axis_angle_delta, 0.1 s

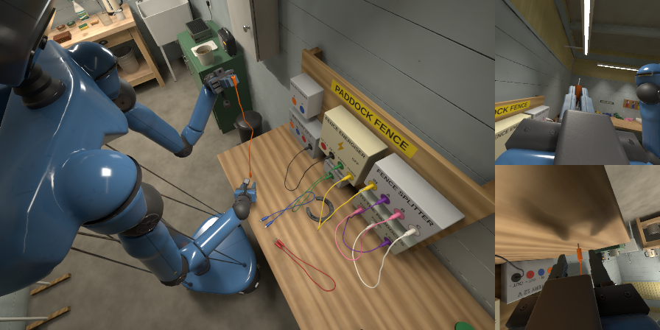R 372 27 48, 41 71 -57, -87 50 0, 42. L 440 126 565, 15 -86 49, -98 -17 0, 11. Base. Camera 278 -511 1024, 12 55 -83, 90 -42 -15

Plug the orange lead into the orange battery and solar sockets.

right position: -0.1 0.0 0.0; rotation: 0.22 0.07 -0.97 0.1
left position: 0.0 0.0 0.1; rotation: -0.57 -0.52 0.64 0.1; gripper: 0.0
base: 0.0 0.0 0.0
